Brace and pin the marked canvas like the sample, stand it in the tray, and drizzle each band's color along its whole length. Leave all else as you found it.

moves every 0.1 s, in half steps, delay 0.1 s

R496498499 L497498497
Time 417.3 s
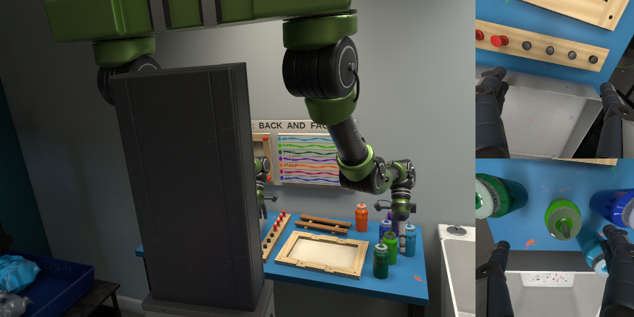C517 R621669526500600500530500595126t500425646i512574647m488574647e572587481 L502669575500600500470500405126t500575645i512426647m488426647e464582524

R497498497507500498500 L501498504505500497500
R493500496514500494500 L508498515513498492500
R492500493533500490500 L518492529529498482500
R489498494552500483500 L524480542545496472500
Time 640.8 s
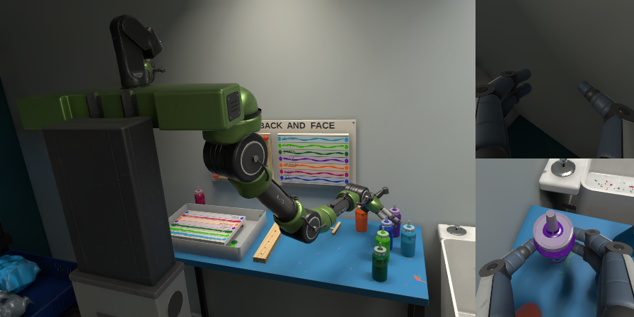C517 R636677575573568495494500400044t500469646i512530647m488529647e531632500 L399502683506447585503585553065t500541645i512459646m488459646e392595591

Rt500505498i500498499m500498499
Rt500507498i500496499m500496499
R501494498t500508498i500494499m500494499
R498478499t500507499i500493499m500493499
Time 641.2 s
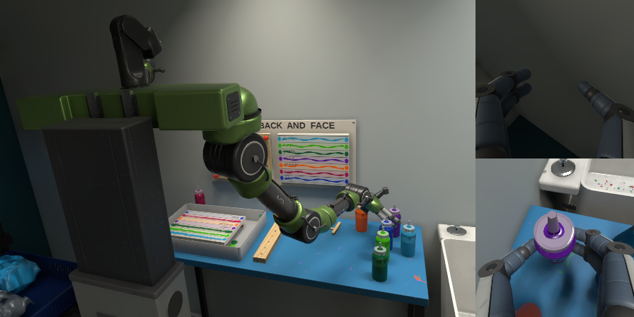C517 R636677575573568495494500400043t500470644i512530646m488530646e531632500 L399502683506447585503585553065t500541645i512459646m488459646e392595591

R494454500498500499500
R466422502488492492500t500507499
R432400503476482482500
R397390507464470474500
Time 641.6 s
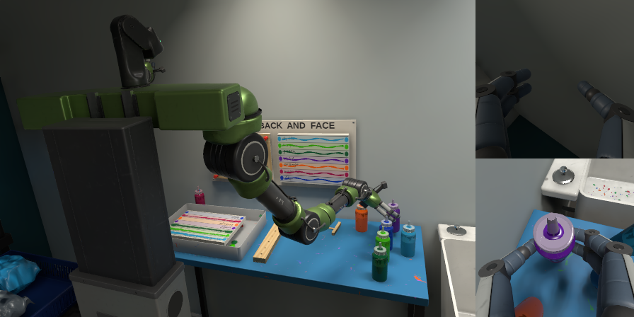C517 R632667576576565495498495400042t500470645i512529646m488529646e528634499 L400502683506447585503585553065t500541645i512459646m488459646e392595591

R375390508456464467500
R365392509452462466500
R362394510451462463500
R363396508451462463500
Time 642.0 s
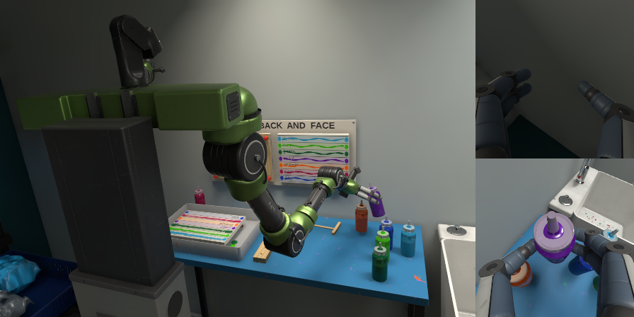C517 R611649577588548498515469406042t500470645i512529646m488529646e515641495 L399502683506447585503585553065t500541645i512459646m488459646e392595591

R362400510452460461500
R357414515452460459500
R350434523453458457500
R344466534453458456500
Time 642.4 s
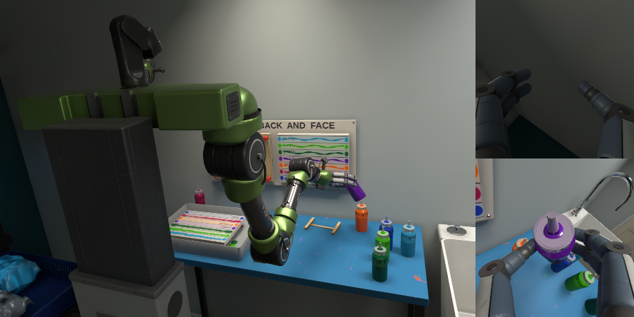C517 R588633580596528509525440424042t500470645i512529646m488529646e504646492 L399502683506447585503585553065t500541645i512459646m488459646e392595591

R341492543455458456500
R339512549456458454500
R340518551458458453500
R340520551460458454500
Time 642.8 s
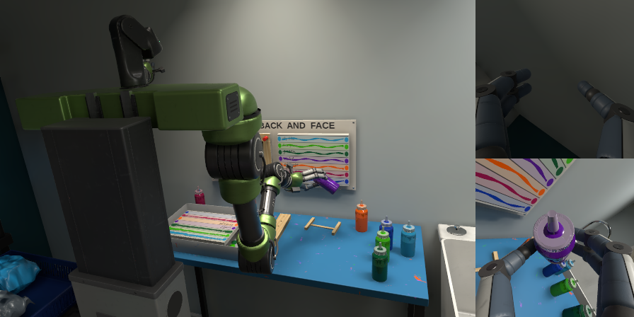C517 R561633589596507529521417448042t500470645i512529646m488529646e494649486 L399502683506447585504585553065t500541645i512459646m488459646e392595591

R342520552463458452500
R343520550463460452500
R345520551465460451500
R345520551465460451500
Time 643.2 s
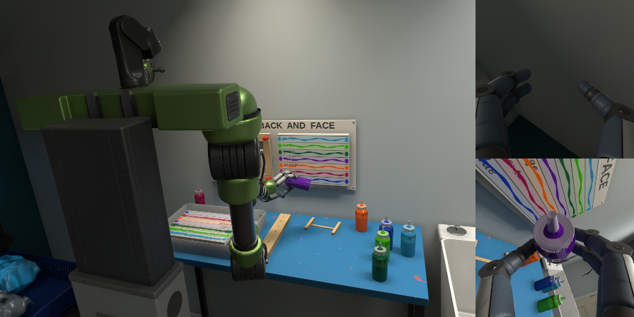C517 R534636598586490551506404472042t500470645i512529646m488529646e488650482 L399502683506447585504585553065t500541645i512459646m488459646e393595591

R345518551466460449500
R345518551468460450500
R345518551469460448500
R347518551470460448500
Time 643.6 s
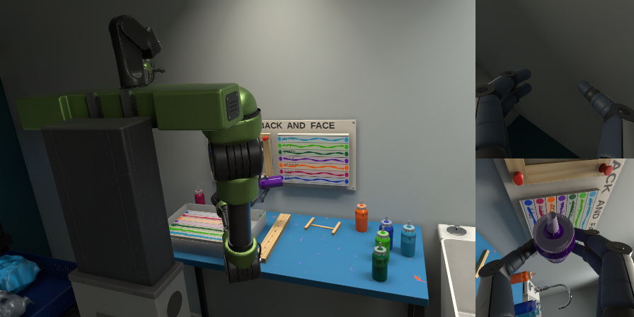C517 R507639608567479572481402489042t500470645i512529646m488529646e483650482 L399502683506447585504585553065t500541645i512459646m488459646e393594591

R347518551473462447500
R347516551475462446500
R347516551476462444500
R347516551477462442500
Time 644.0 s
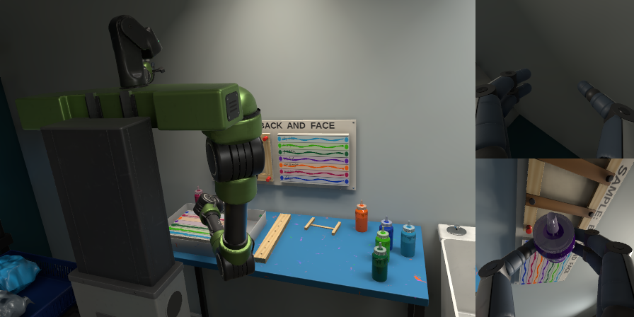C517 R480643617542474587453412497042t500470645i512529646m488529646e478648487 L399502683506447585504585553065t500541645i512459646m488459646e393594591

R347516551479464443500
R347516551480464443500
R347516551483464442500
R348516554486464441500
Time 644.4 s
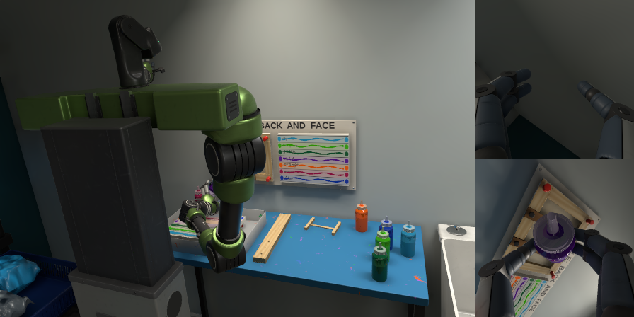C517 R454646627514476596427432493042t500470645i512529646m488529646e471645494 L399502683506447585504585553065t500541645i512459646m488459646e393594591

R348514554487466441500
R346514553490466440500
R346514553492468441500
R351514553494468441500
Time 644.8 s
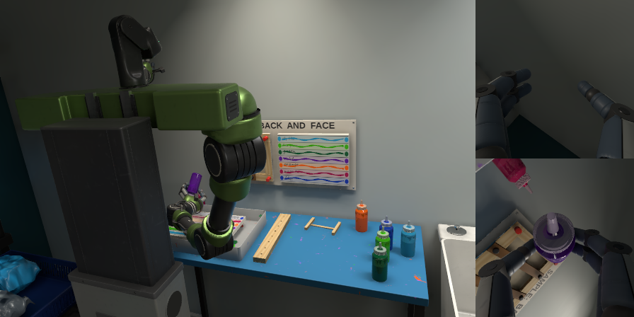C517 R427649637487482598410460481042t500470645i512529646m488529646e461637505 L399502683506447585504585553065t500541645i512459646m488459646e393594591

R358514549494470446500
R395522538495476458500
R434530521496486473500
R473526506
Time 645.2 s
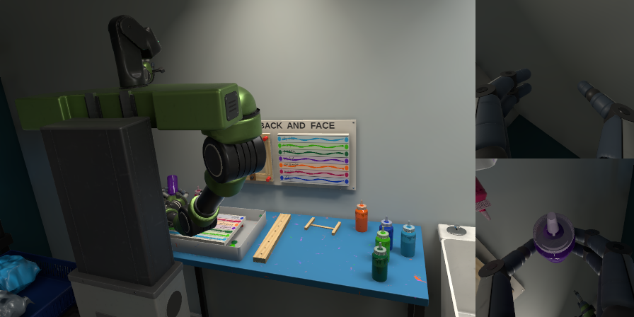C517 R406653644470491595406484468042t500470645i512529646m488529646e450622518 L399502684506447585504585553065t500541645i512459646m488459646e393594591

R492512498499498496500
R501500496500498500500
hold
hold
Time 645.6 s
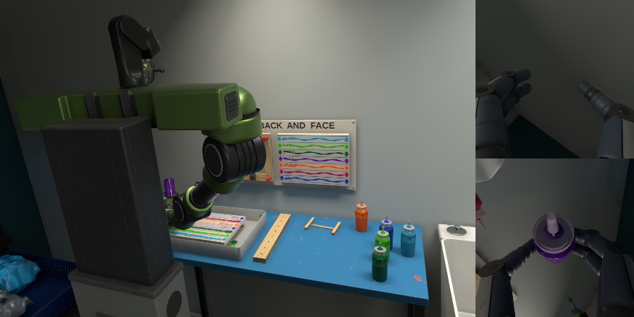C517 R405655645468491594407486467042t500470645i512529646m488529646e448618521 L399502683506447585504585553065t500541645i512459646m488459646e393594591

hold
hold
hold
R504494493
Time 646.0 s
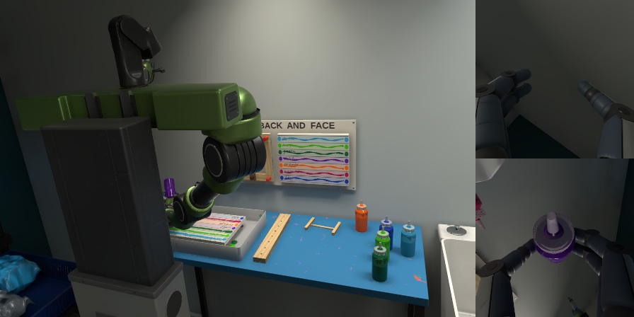C517 R405655645468492594407486467042t500470645i512529646m488529646e448618521 L399502684506447585504585553065t500541645i512459646m488459646e393594591

hold
R504494493
R504494495
hold
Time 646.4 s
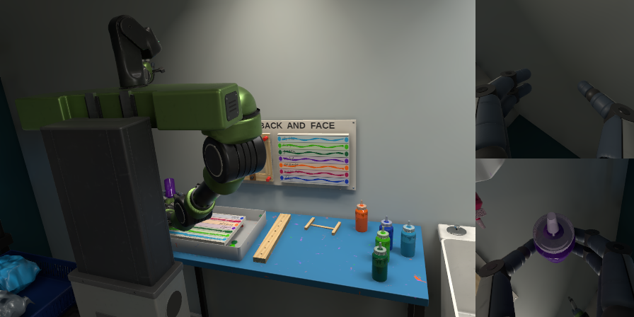C517 R405655644468492594407486467042t500470645i512529646m488529646e449619520 L399502683506447585504585553065t500541645i512459646m488459646e393594591

hold
R520494492t500510498i500492498m500492498
R538494487t500519495i500486496m500485496
R567496473t500525491i500480494m500480494
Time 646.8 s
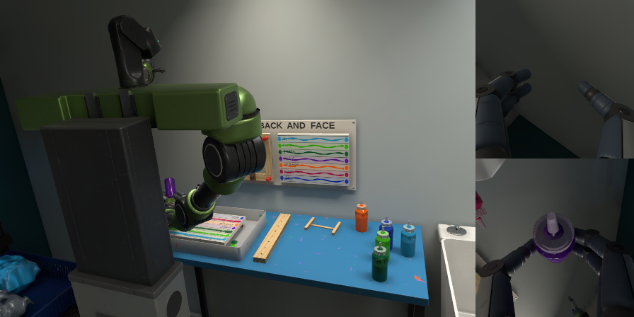C517 R407655644468492594407486467041t500471645i512529646m488528646e451623517 L399502684506447585504585553065t500541645i512459646m488459646e393594591

R589494459t500525491m500480494
R605496448t500525491i500479494m500479494
R613494444t500524492m500478494
R613494444
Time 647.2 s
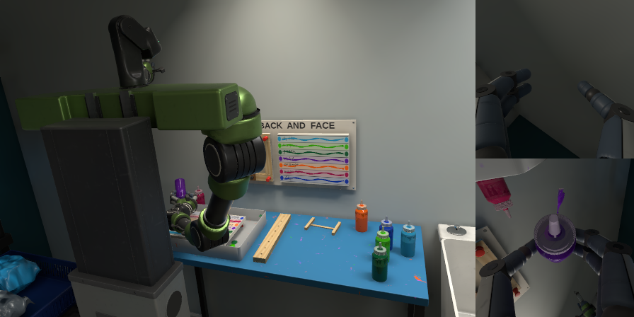C517 R423655637468492594407486467039t500472644i512528646m488528646e464639503 L399502683506447585503585553065t500541645i512459646m488459646e393594591

R610494445
R608496446
R601496448
R595496453
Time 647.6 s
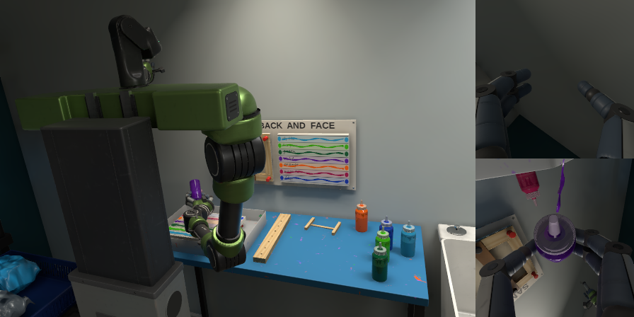C517 R442655628468492594407486467039t500472644i512528646m488528646e475647490 L399502683506447585504585553065t500541645i512459646m488459646e393594591

R590496456
R587496459
R585498458
R585498458
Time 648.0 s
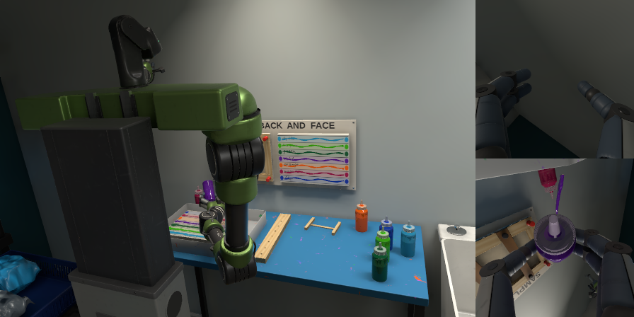C517 R456654622468492594407486467039t500472644i512528646m488528646e482650480 L399502683506447585504585553065t500541645i512459646m488459646e393595591

R586498456
R586496456
R585496458
R575498463
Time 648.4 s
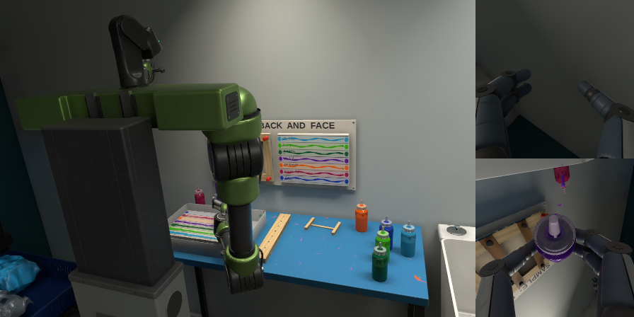C517 R471654615468492594407486467039t500472644i512528646m488528646e486652471 L399502683506447585504585553065t500541645i512459646m488459646e393595591

R560498471
R536498480
hold
hold
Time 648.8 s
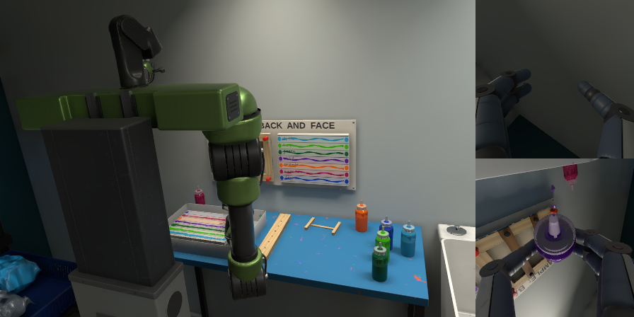C517 R478654611468492594407486467039t500472644i512528646m488528646e487653466 L399502683506447585504585553065t500541645i512459646m488459646e392595591

hold
R501498498
hold
R501500498
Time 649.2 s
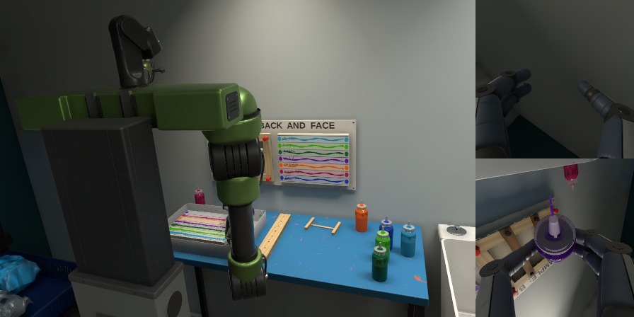C517 R478654611468492594407486467039t500472644i512528646m488528646e487653466 L399502683506447585504585553065t500541645i512459646m488459646e392595591

R500500500
hold
hold
hold
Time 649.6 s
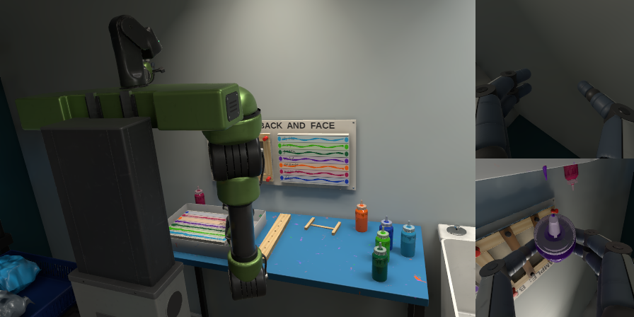C517 R478655612468491594407486467039t500472644i512528646m488528646e487653467 L399502683506447585504585553065t500541645i512459646m488459646e393595591

hold
hold
hold
hold
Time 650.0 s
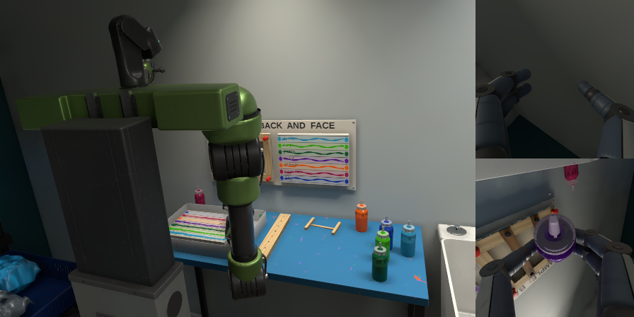C517 R478655612468491594407486467039t500472644i512528646m488528646e487653467 L399502683506447585504585553065t500541645i512459646m488459646e392595591

hold
hold
hold
hold
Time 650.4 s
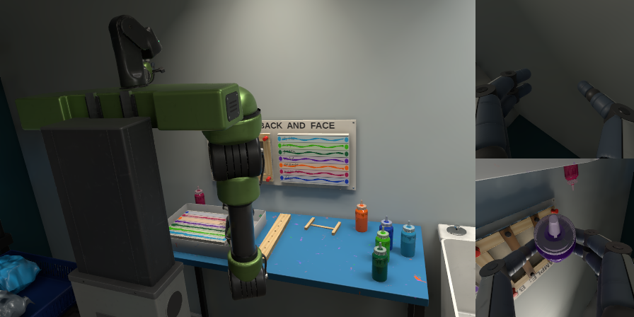C517 R478655612468491594407486467039t500472644i512528646m488528646e487653467 L399502683506447585504585553065t500541645i512459646m488459646e392595591

hold
hold
hold
hold
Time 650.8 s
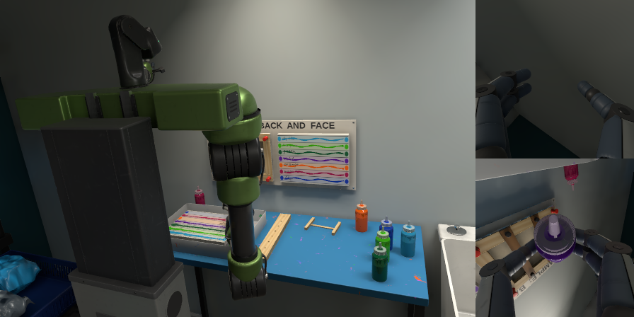C517 R478655612468491594407486467039t500472644i512528646m488528646e487653467 L399502683506447585504585553065t500541645i512459646m488459646e393595591

hold
hold
R506480496503502503500t500521494i500482495m500481494
R514462494506504508500t500516496i500485497m500484496
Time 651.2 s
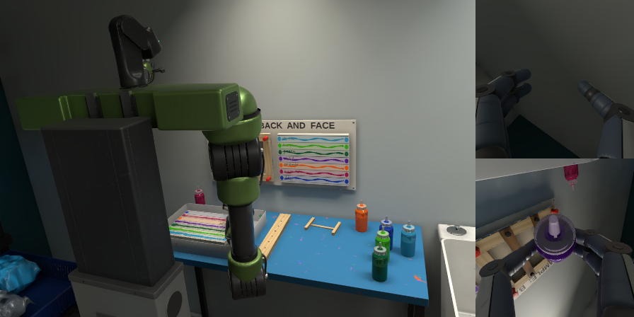C517 R478654611468491594407486467039t500472644i512528646m488528646e487653467 L399502683506447585504585553065t500541645i512459646m488459646e392595591

R546436488521510528500t500513497i500488497m500486496
R578422479535516547500t500512498i500490498m500488497
R608416472547522563500t500511498i500491498m500489497
R624418468553524572500t500510498i500492498m500490497
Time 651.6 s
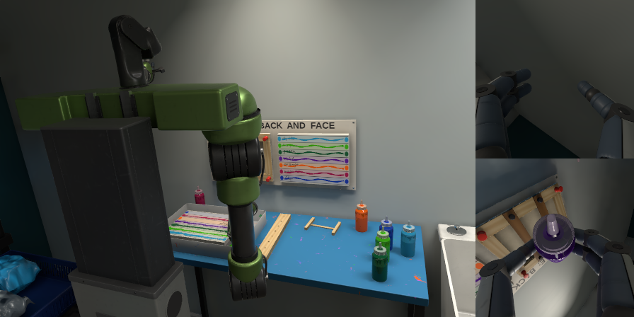C517 R489643609480471593409470471040t500471645i512528646m488528646e488653465 L399502683506447585504585553065t500541645i512459646m488459646e392595591

R633436467556526575500t500510498i500493499m500491498
R639458467558526575500t500509498m500492498
R646484465558528575500
R652502465557528577500t500508499i500494499
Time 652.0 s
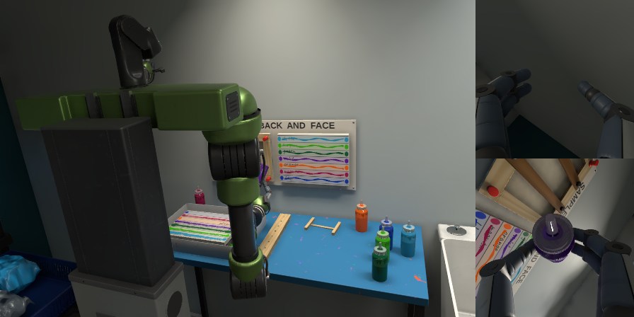C517 R513634604513441579424443470041t500470645i512528646m488528646e488653467 L399502683506447585504585553065t500541645i512459646m488459646e392595591

R655512464555526577500
R657516464555526577500m500493499
R655516464556526575500t500509498
R654516466556528575500
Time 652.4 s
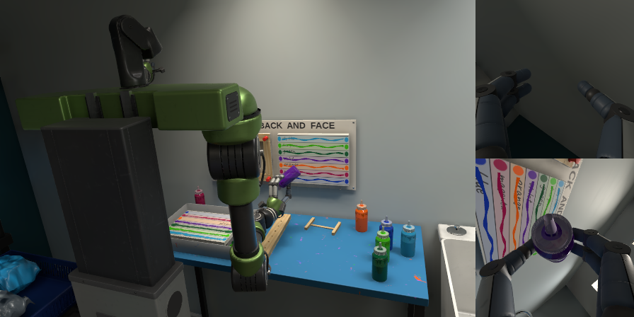C517 R540636598551433554448426458041t500469646i512528646m488528646e490652475 L399502683506447585504585553065t500541645i512459646m488459646e392595591

R654514466555528577500
R656512466555526577500
R656512466555526577500
R657512464556526575500
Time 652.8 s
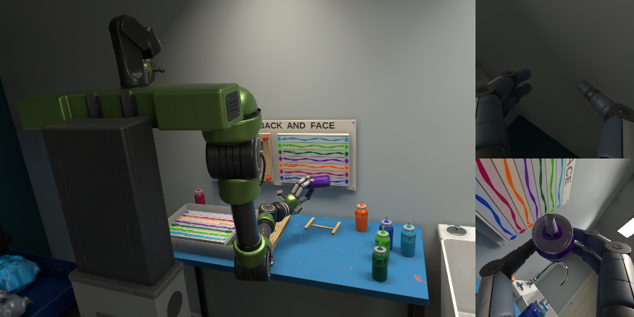C517 R567639592584451524473425440041t500470645i512528646m488528646e494650484 L399502683506447585504585553065t500541645i512459646m488459646e392595591

R657510464554526574500
R658510465554526574500
R658512465553524576500
R657518464555524577500
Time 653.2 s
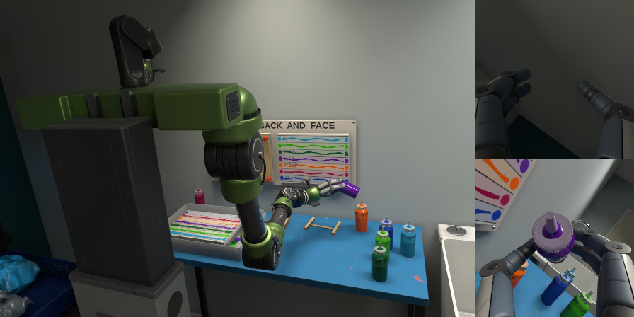C517 R594642585599488499492440420041t500470645i512528646m488528646e502646493 L399502683506447585503585553065t500541645i512459646m488459646e392595591

R650534464555526577500
R641552468556526575500
R632574469556526575500
R621590470556524575500
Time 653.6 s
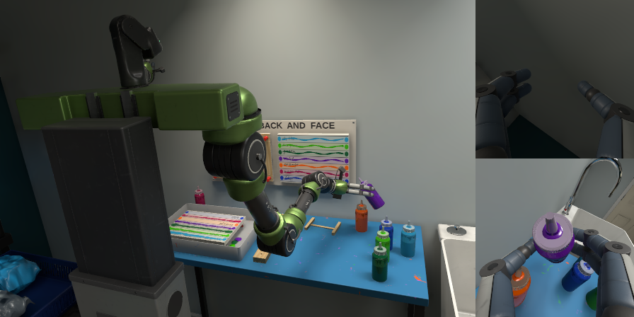C517 R618651580593534488499467406041t500470645i512528646m488528646e517639500 L399502683506447585503585553065t500541645i512459646m488459646e392595591

R608596472551522569500
R592592475544520560500
R564580483531514541500
R538568487519508525500
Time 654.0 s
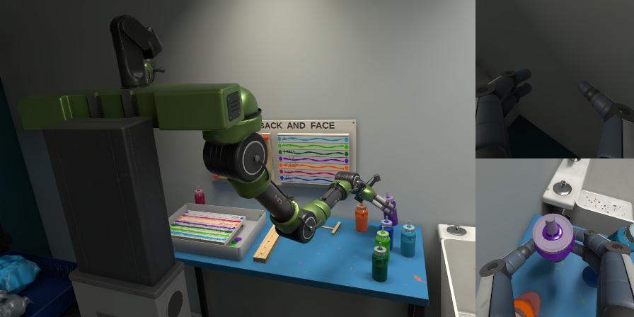C517 R635668576573567491495492400041t500470645i512528646m488528646e531630502 L399502683506447585503585553065t500541645i512459646m488459646e392595591

R513558494509504511500
R501546496
R497528497
hold
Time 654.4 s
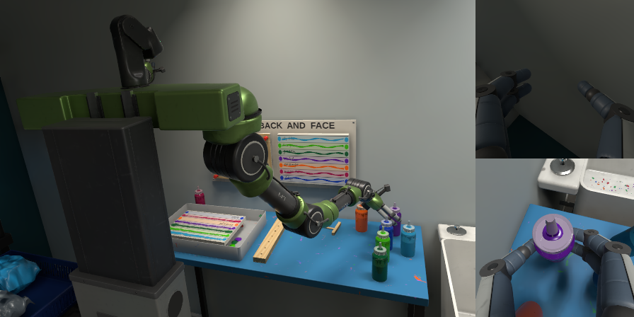C517 R637677576570571492493496400041t500470645i512528646m488528646e534628503 L399502683506447585503585553065t500541645i512459646m488459646e392595591

hold
R499502497
hold
hold
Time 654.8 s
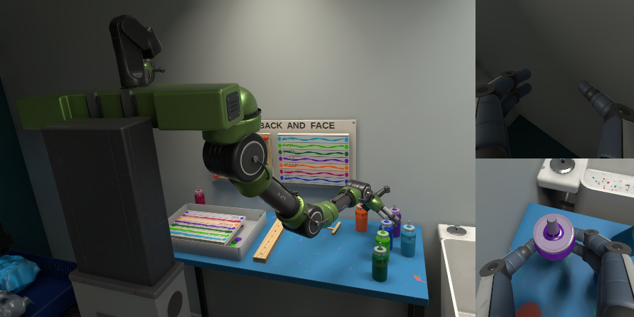C517 R637677575570571492493496400041t500470645i512528646m488528646e534628503 L399502683506447585503585553065t500541645i512459646m488459646e392595591

R498502499t500504499i500497499m500496499
Rt500499500i500499500m500499500
Rt500498500i500501500m500501500
R499502497t500497500i500502500m500503500
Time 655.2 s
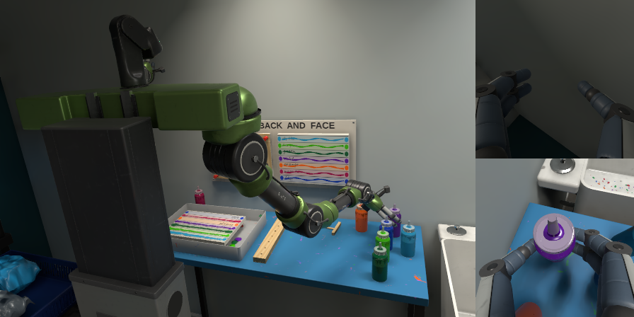C517 R637677576570571492493496400044t500469645i512529646m488529646e534628503 L399502683506447585503585553065t500541645i512459646m488459646e392595591

Rt500496500i500504500m500504500
Rt500492500i500508500m500508500
Rt500491500i500512500m500510500
Ri500509500
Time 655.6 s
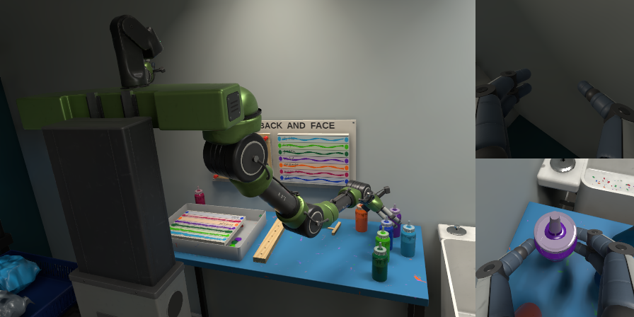C517 R637678576570571492493496400057t500462645i512536646m488536646e534628503 L399502683506447585503585553065t500541645i512459646m488459646e392595591

Ri500505500
Ri500501500
R494492498
R483482501
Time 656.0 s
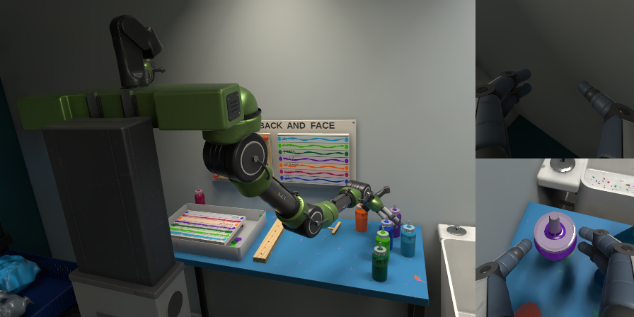C517 R636678576570571492493496400065t500459645i512541646m488541646e534629503 L399502683506447585503585553065t500541645i512459646m488459646e392595591

R462460500500498500500i500499500m500499500
R439436501503496499500
R420414493505486491500
R409400475510468482500
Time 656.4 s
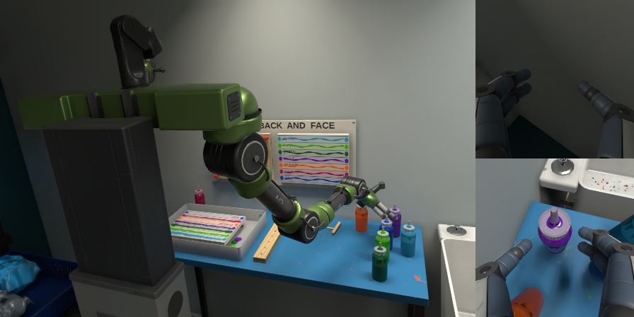C517 R628669576571570495496497400065t500458645i512541646m488540646e527634499 L399502683506447585503585553065t500541645i512459646m488459646e392595591

R407408462514450471500
R410430460516434463500
R415474477520428458500
R423522498520426456500
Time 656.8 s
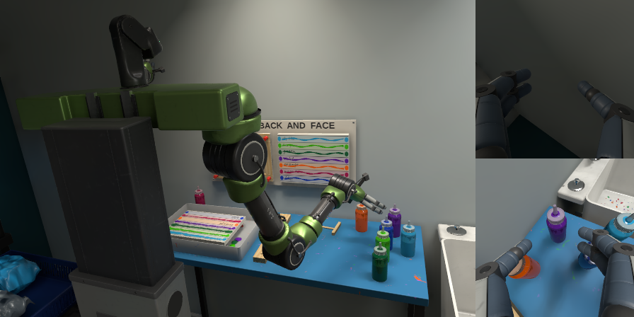C517 R613656572579556525529503404065t500458645i512540646m488540646e513646483 L399502683506447585504585553065t500541645i512459646m488459646e392595591

R431566518522430459500
R441594532519436460500
R452596533517446468500
R465576524514460475500
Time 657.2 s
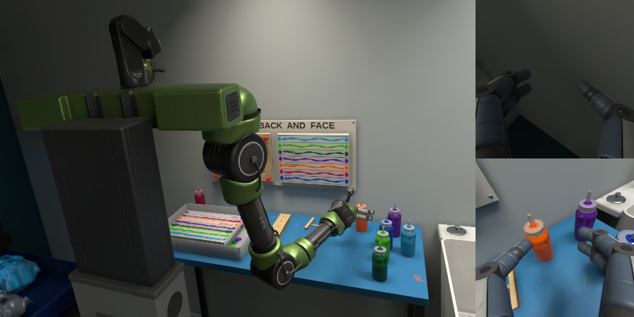C517 R602669577573534560563502422065t500458645i512540646m488540646e506650474 L399502683506447585503585553065t500541645i512459646m488459646e393595591

R478548516510472482500
R489522507
hold
hold
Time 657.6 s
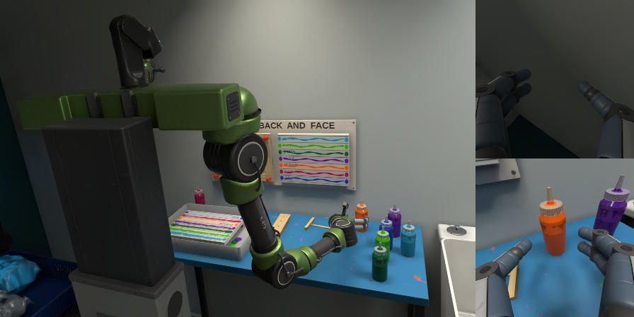C517 R599675579567526570572500431065t500458645i512540646m488540646e507650475 L399502683506447585503585553065t500541645i512459646m488459646e392594591

hold
R510502509
R520508521
R536514537
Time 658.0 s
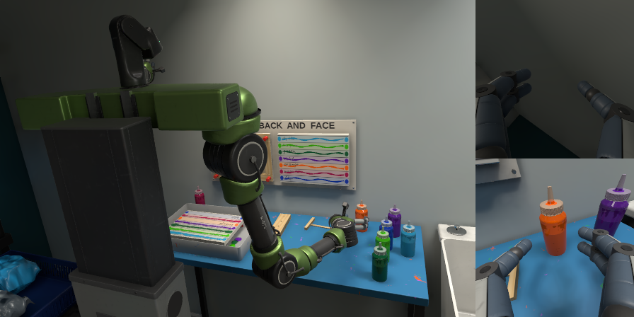C517 R601675581567526570572500431065t500458645i512540646m488540646e509649476 L399502683506447585503585553065t500541645i512459646m488459646e392595591

R544518546
R547514544
R538512538t500504500i500496500m500496500
R522506522t500512500i500488500m500488500
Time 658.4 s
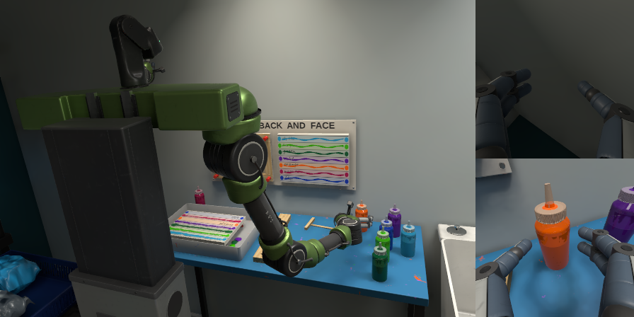C517 R608679588567525570572500431064t500459645i512540646m488540646e518645484 L399502683506447585503585553065t500541645i512459646m488459646e392595591

Rt500512500i500488500m500488500
Rt500512500i500488500m500488500
Rt500501500i500499500m500499500
Rt500503499i500499499m500500499
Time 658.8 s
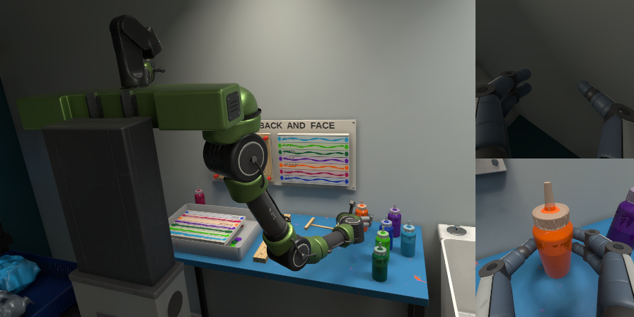C517 R609679590567526570572500431044t500469646i512530647m488529647e520644485 L399502683506447585503585553065t500541645i512459646m488459646e392595591

Rt500506498i500497499m500497499
Rt500507498i500496499m500496499
R501496498t500509498i500493499m500493499
R499480497t500508499
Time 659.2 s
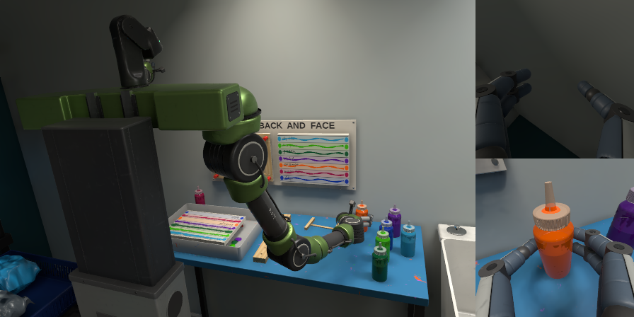C517 R609679590567526570572500431043t500470645i512530646m488530646e520644485 L399502683506447585503585553065t500541645i512459646m488459646e392595591

R492462499499500497500m500493499
R459444510494496486500i500493499
R417438522486492470500
R378448532481486454500
